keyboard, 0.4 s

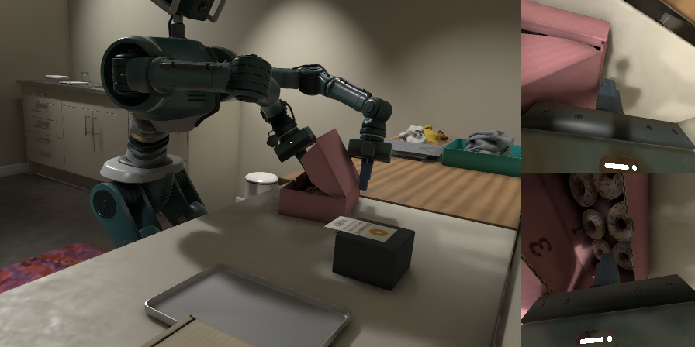R 163 282 1154, 58 78 -24, -72 63 29, 0. L 292 296 1106, -14 95 -28, 92 2 -39, 0. Base. Camera 1157, 1 24 97, 100 -5 0

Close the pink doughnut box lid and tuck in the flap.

R> d28 f11 s12 k4 l9 z2 L> z4
